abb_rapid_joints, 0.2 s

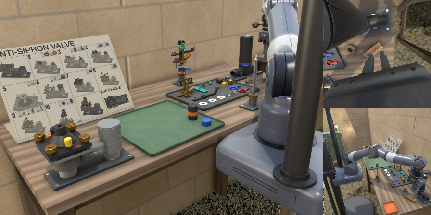R joints 51 74 13 -1 93 -61, 486 -529 101, -1 0 -100, 17 -99 0, 21. Torso joints 502. Base. Camera -346 723 443, 74 -56 -37, -62 -79 -4
MoveAbsJ [51.0,73.8,13.1,-0.5,93.2,-60.8], vmax, fine, tool0;
g_MoveTo 21.0;
Set_torso [501.6];
Set_base [0.0,0.0,0.0];

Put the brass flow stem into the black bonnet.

MoveAbsJ [51.0,74.5,15.2,-0.6,90.1,-60.8], vmax, fine, tool0;
Set_base [-0.1,0.1,0.0];
